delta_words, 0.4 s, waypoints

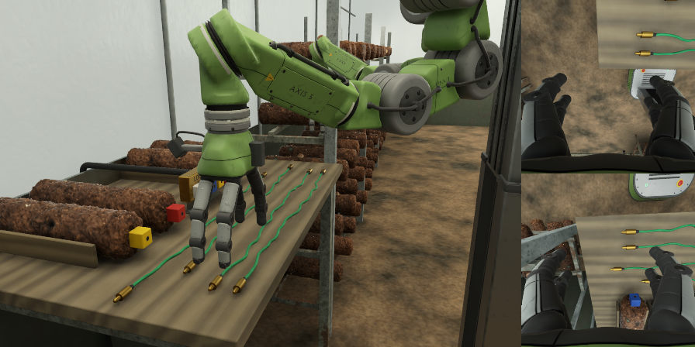R 207 244 1422, 0 100 0, -34 0 -94, 120, tips 18 -68 147, 18 68 147, -18 68 147, -18 -68 147. L -45 243 536, 0 100 0, 34 0 94, 120, tips 18 68 147, 18 -68 147, -18 -68 147, -18 68 147. Base. Camera 400, -1 28 96, 100 3 0

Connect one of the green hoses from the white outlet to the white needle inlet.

R down 9 near 17 cw 11 close 28t500513500i500482500m500482500r500518500 L right 3 down 9 away 21 cw 11 close 29t500488500i500518500m500518500r500482500 B500500500
